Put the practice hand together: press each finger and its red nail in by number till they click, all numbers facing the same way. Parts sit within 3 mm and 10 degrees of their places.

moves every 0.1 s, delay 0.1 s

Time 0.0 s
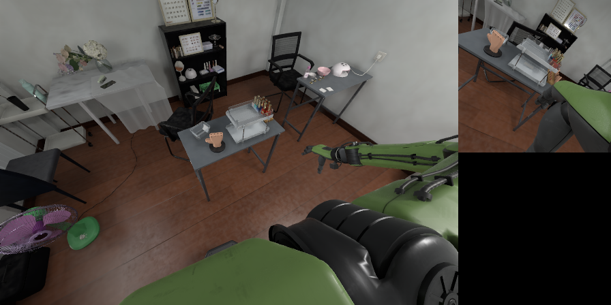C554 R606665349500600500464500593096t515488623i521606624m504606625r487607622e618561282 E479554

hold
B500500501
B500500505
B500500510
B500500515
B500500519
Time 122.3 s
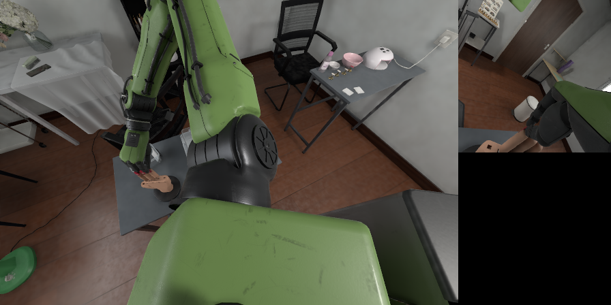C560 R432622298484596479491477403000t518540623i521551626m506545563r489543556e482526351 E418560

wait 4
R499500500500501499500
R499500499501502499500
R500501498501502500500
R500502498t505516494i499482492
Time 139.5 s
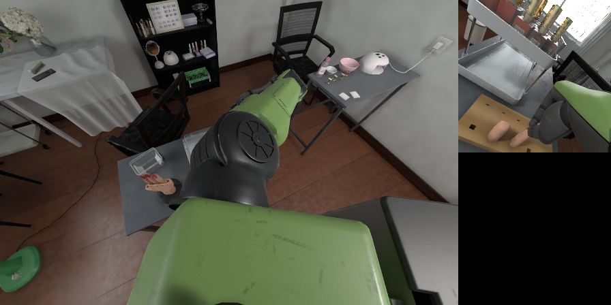C560 R536668387493600503404494472000t514541624i516553625m507545563r490543556e545578342 E418560

hold
R500499500
R500494500499500501500
R499488502497499501500
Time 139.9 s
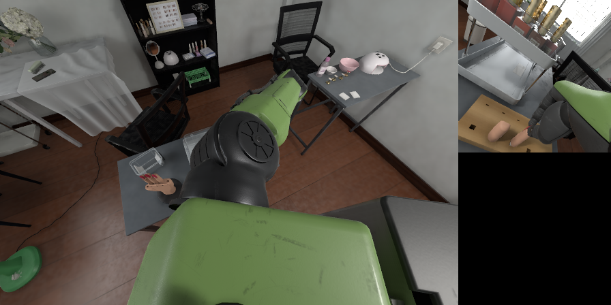C561 R536667387492600502404493472000t514542624i518554625m507545563r490543556e545578342 E418560

R492482503495497500500
R481479503493494499500
R464479501492491500500
R449481497492488501500t503516494
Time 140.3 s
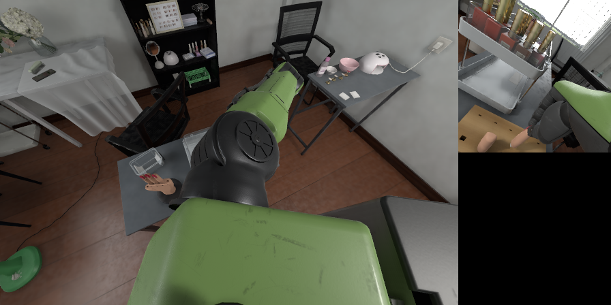C560 R530660388493600494406491466000t514542624i518554625m507545563r490543556e541575345 E418560

R442484494493486502500
R440486491494486503500
R441487488496486503500
R442488486497485503500
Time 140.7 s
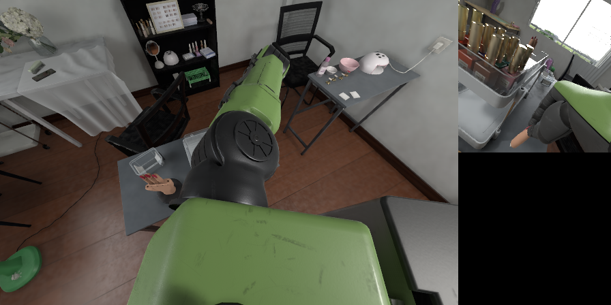C561 R505653385492598483415484449000t514542624i518554625m507545563r490543556e530568352 E418560

R443488484498485503500
R443488481499485503500
R444488478499485503500
R445488476500485503500
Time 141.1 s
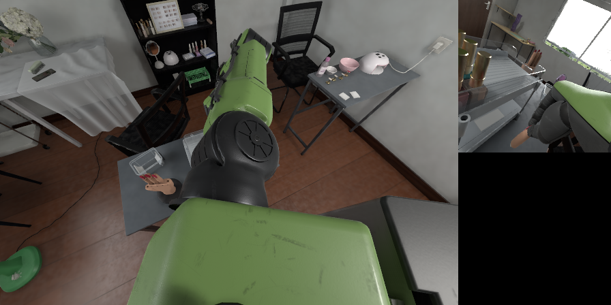C561 R480648377493597479430480432000t514542624i518554625m507545563r490543556e517560356 E418560

R447487473501485502500t504516494
R449487470501485502500
R451487466502485503500
R454486462502485503500
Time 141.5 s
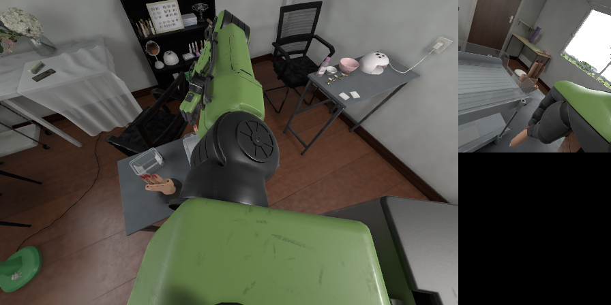C561 R458643365495598479448480417000t515542624i518554625m507545563r490543556e502552358 E418560

R460486457501485502500
R465486452501485501500
R473486447500485499500
R482487444498486498500
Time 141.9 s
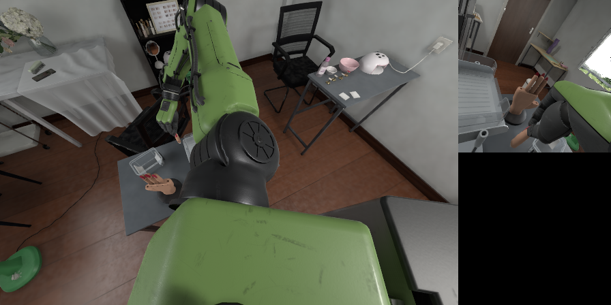C561 R441637346498598480469481407000t515542624i518554625m507545563r490543556e488542356 E418560

R492488442497487497500
R499488441497488496500
R504487440498490496500
R507486441499492497500
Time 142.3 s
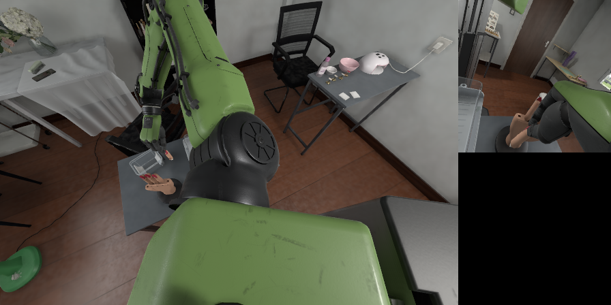C561 R438632320508597478486480403000t515542624i518554625m507545563r490543556e476533351 E418560

R507484441502494500500
R506483444505497504500
R500485460506501507500
R494489477506503509500
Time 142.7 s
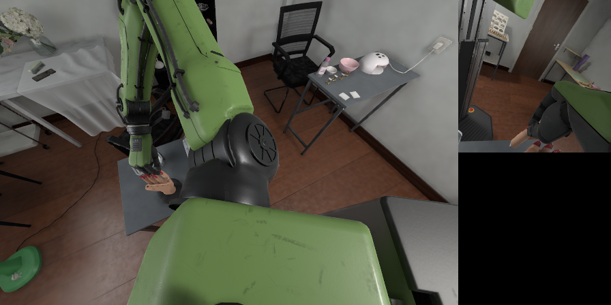C560 R440626297508598484494485401000t515542624i518554625m507545563r490543556e470523346 E418560

R494494491504503507500
R497498498
hold
hold
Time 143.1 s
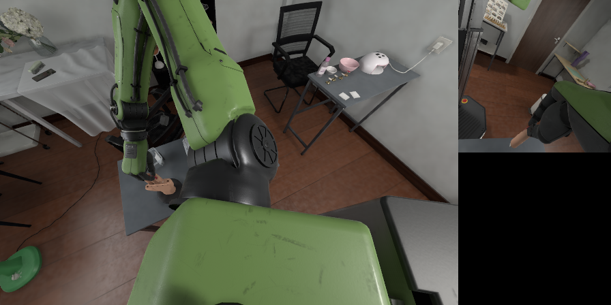C561 R438623293500599490492490401000t515542624i518554625m507545563r490543556e470518344 E418560

hold
R500505500e501506501
R500514500e501514501
R500520500e501521501
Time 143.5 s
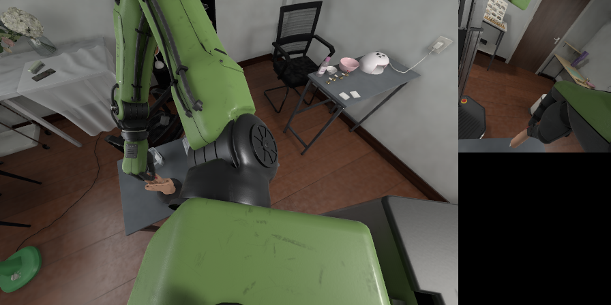C560 R438624293500599489492489401000t515542624i518554625m507545563r490543556e471518344 E418560

R500521500e501521500
R500517499e501518500
R500509499t504517493e501510500
hold
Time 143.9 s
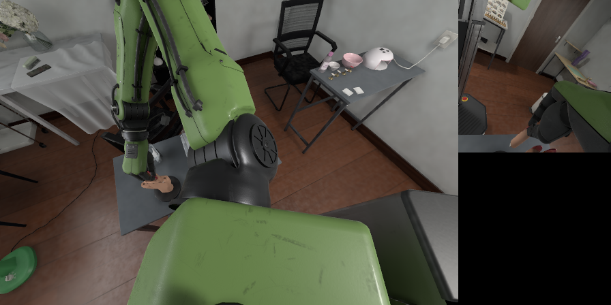C561 R438624293500599489491489401000t515542624i518554625m507545563r490543556e471518344 E418561

R500500500
hold
hold
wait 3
R499500502500500499500
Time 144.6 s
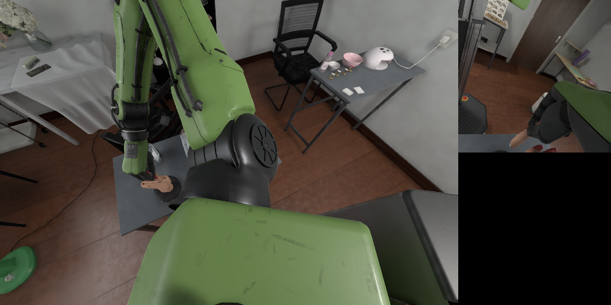C560 R438624293500599489492489401000t515542624i518554625m507545563r490543556e471519344 E418560

R498500505501500498500
R497501506500500497500
R497501507
R498501508499500498500
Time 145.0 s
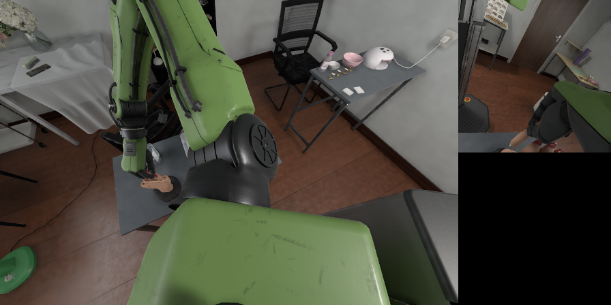C560 R437623295503599489491489401000t515542624i518554625m507545563r490543556e470518344 E418560

R499502508
R499503507499499499500
R499503506
R500503503
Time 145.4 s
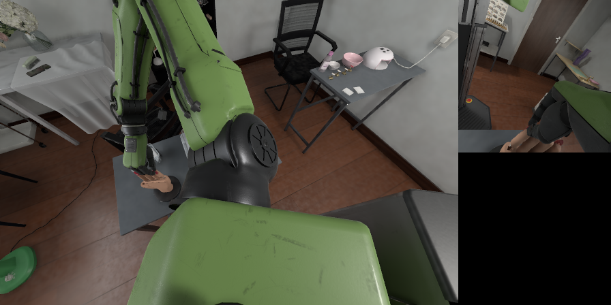C560 R437625298505599488492488401000t515542624i518554625m507545563r490543556e469520344 E418560

R500503500501501500500
R500503499501501501500
R500502498
R500501499500500501500
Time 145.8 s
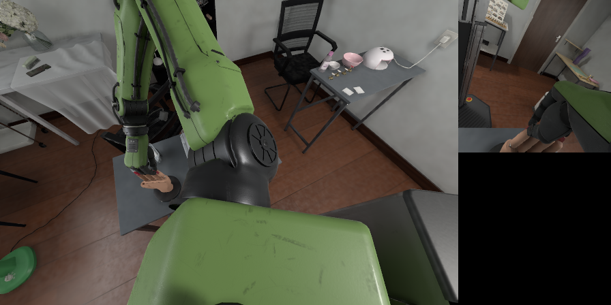C560 R437626299504599488491489401000t515542624i518554625m507545563r490543556e469521345 E418560

hold
hold
R500500501500501500500
hold
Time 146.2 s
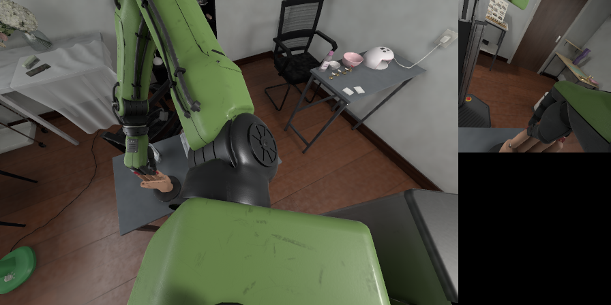C560 R437626299503599488491489401000t515542624i518554625m507545563r490543556e470521345 E418560

R501502500500501501500
R502503499
R502503499500501501500
R502503499500500501500t505516493
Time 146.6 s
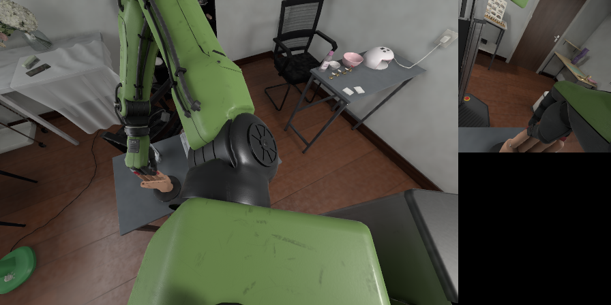C560 R437627299502599488490488401000t515542624i518554625m507545563r490543556e470522345 E418560

R502502500500500501500
hold
hold
hold
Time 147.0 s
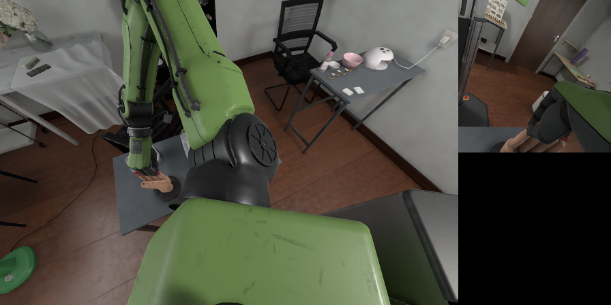C560 R437628299501599488490488401000t516542624i518554625m507545563r490543556e471523346 E418560

R501501499t504519492i502483492
R501502500499500501500t505521491i503481491
R501503500i503480491
R501503500500500501500t505522491
R501503499i504481491
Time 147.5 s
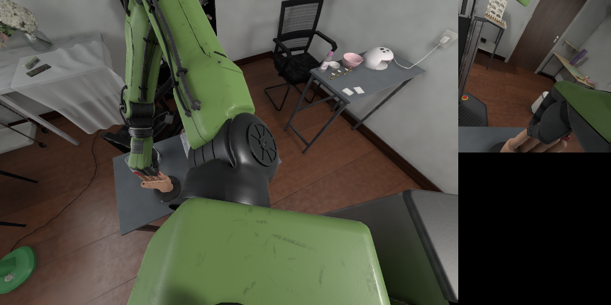C560 R438629299500599487490487401000t515542624i516553625m507545563r490543556e472524347 E418560

R501503500501500501500
R501508502502501502500
R501512504502502502500
R501511504t502520491i504479490
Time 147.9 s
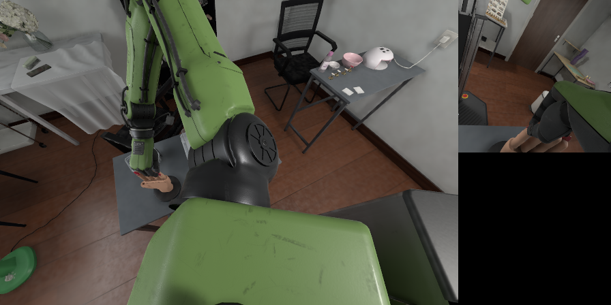C560 R438630299498599488490488401000t515543624i516555625m507545563r490543556e471524347 E418560

hold
R499505502499499499500
R499500500498499498500
R499498500498499498500
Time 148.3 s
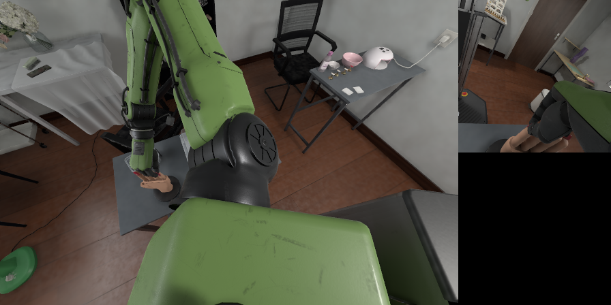C560 R437630299498599489490489401000t515544623i517555625m507545563r490543556e471524347 E418560

R500497500
R500497499
R500497499
hold
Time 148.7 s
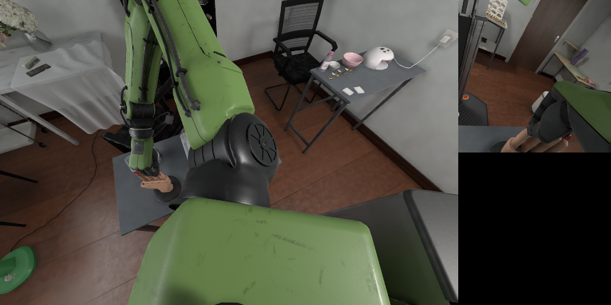C561 R438629299500599488490488401000t515543624i517554625m507545563r490543556e471524347 E418560

hold
R500499499t501511496i501490496
R500500499t500499500i500499500
Rt500499500i500502500
Rt500498500i500503500
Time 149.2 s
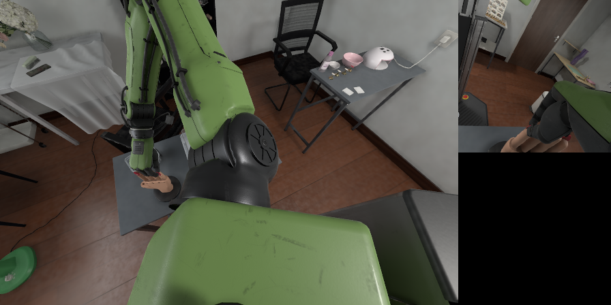C561 R438629298500599488490488401000t515541624i517555625m507545563r490543556e471524347 E418560

Rt500498500i500504500
R499499500t500492500i499507500m500500502r500499502
R499494500498499498500t500492500i499505500m500501504r500499505
R500489500496499496500m500500505r500499505
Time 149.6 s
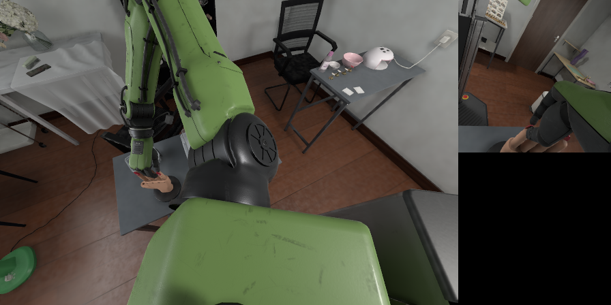C560 R438629299500599487490487401002t515535624i516561625m507545564r490543557e472524347 E418560

R501484501494499494500m500498507r500499505
R502479504492500492500r500499505
R503474513489503488500r500499504
R503471525486507485500m500500502r500499503
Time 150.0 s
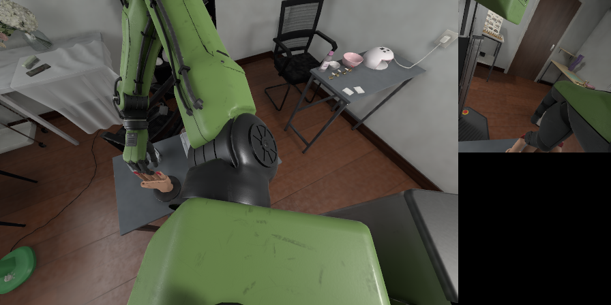C560 R438620299511597477489478403007t515531624i516562625m507543571r490541564e473522347 E418560

R499474540486510486500m500500502
R496480552489513489500
R493486558494514494500
R492491559499515498500
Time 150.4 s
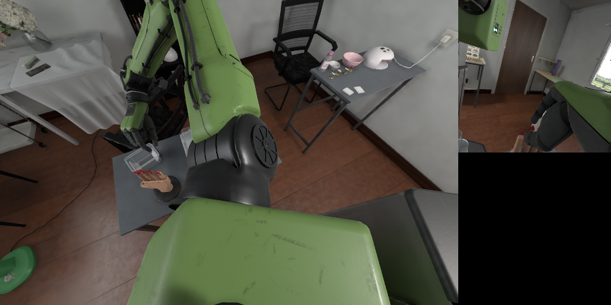C561 R438609317521588457469464412007t515531624i516562625m507543573r490540566e482528352 E418560

R492495557502516501500
R492497558504517503500
R493499559507517505500
R493500559508517506500
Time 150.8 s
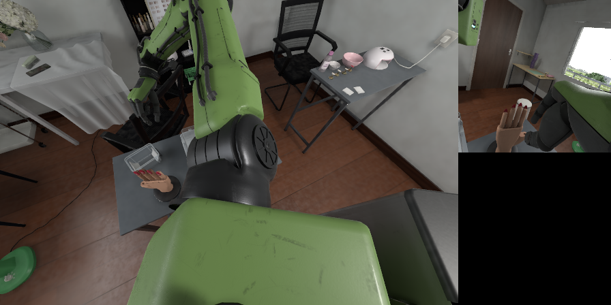C560 R434607342508589455449465421007t515531624i516562625m507543574r490540566e491535355 E418561

R494500558510517506500
R496499558511518507500
R497498558512518507500
R499499557513518507500
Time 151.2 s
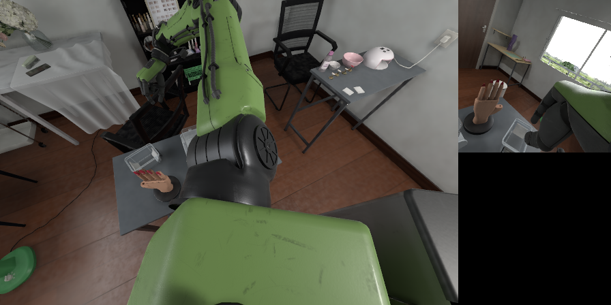C561 R432607368490594468433470432007t515531624i516562625m507543574r490540566e496540356 E418560

R500498558514518507500
R501497556515517507500
R502497547513515505500
R502497535511511504500
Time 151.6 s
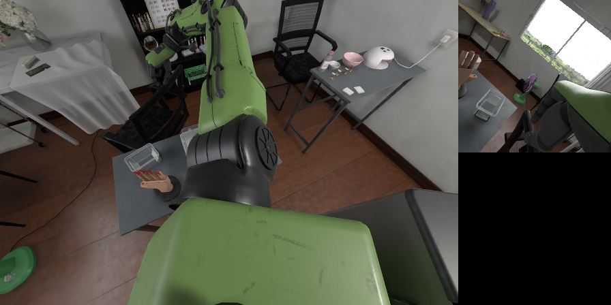C561 R432606392475596491420474445007t515531624i516562625m507543574r490540566e499542357 E418560

R501498519507506502500
hold
R499501500
hold
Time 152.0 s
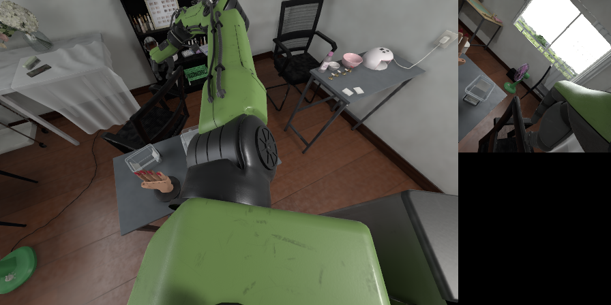C560 R432606400472596501417476450007t515531624i516562625m507543574r490540566e500544357 E418560

hold
B497500503
B492500508
B486500515
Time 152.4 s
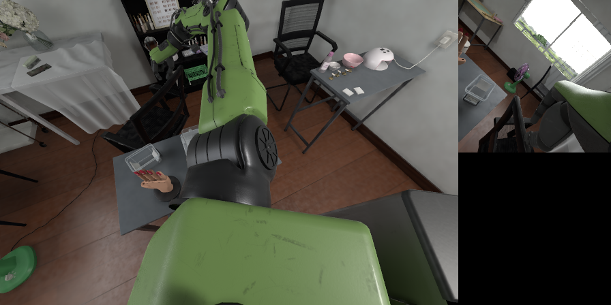C561 R432606400472596501417477450007t515531624i516562625m507543574r490540566e501544357 E418560

B480500522
B475499528
R500499499 B469499533
B464499537
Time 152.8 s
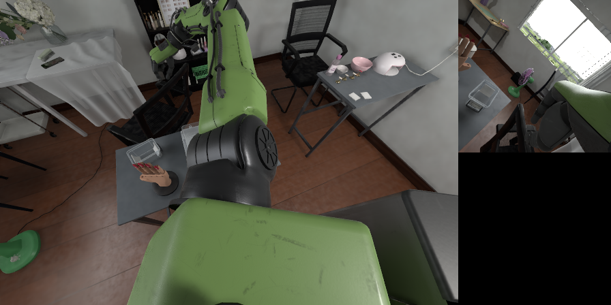C561 R432606400472596501417476450007t515531624i516562625m507543574r490540566e500544358 E418560

B459498543
R501499499 B454498550
B449498554
B445497558
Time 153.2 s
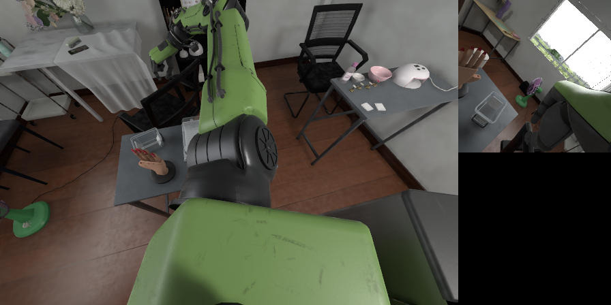C560 R432606399472596501417477450007t515531624i516562625m507543574r490540566e500543358 E418560

B442497563
R500500500 B438496566
R500500500 B435496569
B432495572
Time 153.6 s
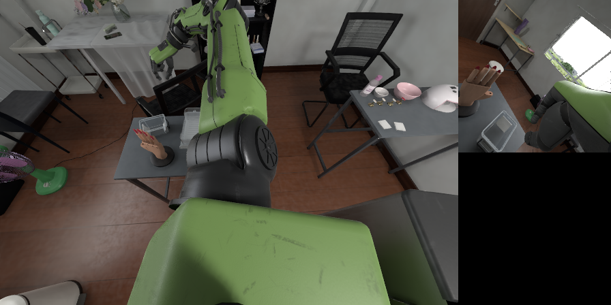C560 R432606399472596501417477450007t515531624i516562625m507543574r490540566e500543358 E418560

B431495573
B429495575
B427495576
R500500500 B426494578
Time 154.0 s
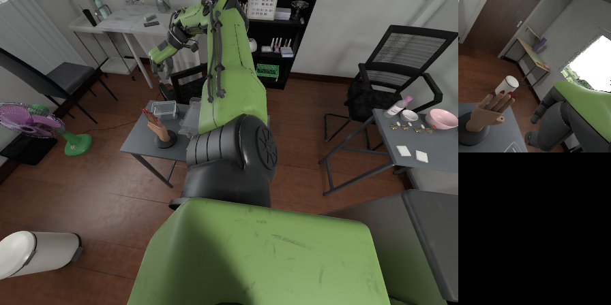C560 R431606399472596501417477450007t515531624i516562625m507543574r490540566e500543359 E418560

B426494579
B427494578
B427494577
B428494575
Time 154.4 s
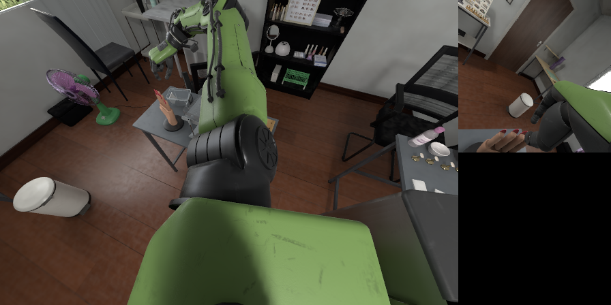C560 R431606399472596501417477449007t515531624i516562625m507543574r490540566e500543359 E418560

B429495573
B431495572
B433495571
B436495568
